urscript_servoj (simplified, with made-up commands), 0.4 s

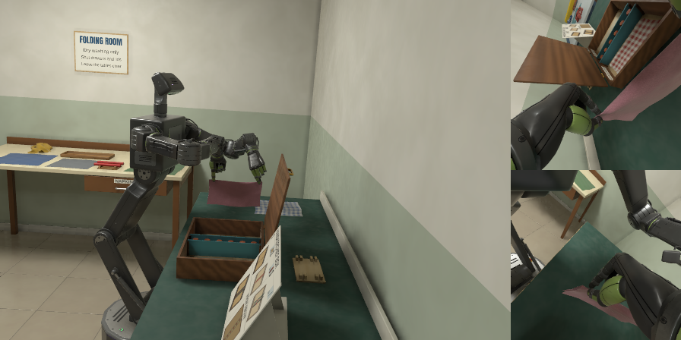R joints 88 33 -89 123 97 -54 -16, 304 28 232, 0 0 -100, -22 97 0, 0, tips 14 32 125, 18 45 124, 6 45 64, -10 43 57, -21 42 52. L joints 62 33 -56 106 62 -71 -23, 522 67 231, 38 8 -92, -22 98 0, 0, tips 13 -38 123, 17 -51 124, 7 -45 63, -10 -43 56, -22 -41 51. Torso joints 475. Base. Camera 933 -1975 777, -20 95 -23, 97 22 6
right: servoj([1.5399, 0.5727, -1.5539, 2.1493, 1.7016, -0.9486, -0.2713])
right: rq_move(255)
right: set_thumb([0.014, 0.032, 0.125])
right: set_index([0.018, 0.045, 0.124])
right: set_middle([0.006, 0.045, 0.064])
right: set_ring([-0.010, 0.043, 0.057])
right: set_little([-0.021, 0.042, 0.052])
left: servoj([1.0845, 0.5775, -0.9756, 1.8511, 1.0826, -1.2331, -0.4092])
left: rq_move(255)
left: set_thumb([0.013, -0.038, 0.123])
left: set_index([0.017, -0.051, 0.124])
left: set_middle([0.007, -0.045, 0.063])
left: set_ring([-0.010, -0.043, 0.056])
left: set_little([-0.022, -0.041, 0.051])
set_torso([0.475])
set_base([0.000, 0.000, 0.0000])

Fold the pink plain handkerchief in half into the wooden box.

right: servoj([1.5443, 0.5550, -1.5565, 2.1442, 1.6945, -0.9495, -0.2545])
right: set_thumb([0.015, 0.041, 0.122])
right: set_index([0.019, 0.039, 0.121])
right: set_middle([0.006, 0.045, 0.063])
right: set_little([-0.022, 0.041, 0.051])
left: servoj([1.0785, 0.5923, -0.9690, 1.8602, 1.0915, -1.2276, -0.4151])
left: set_thumb([0.017, -0.051, 0.119])
left: set_index([0.019, -0.040, 0.120])
left: set_middle([0.007, -0.044, 0.063])
left: set_ring([-0.011, -0.042, 0.056])
left: set_little([-0.021, -0.041, 0.052])
set_base([-0.005, -0.059, 0.0051])
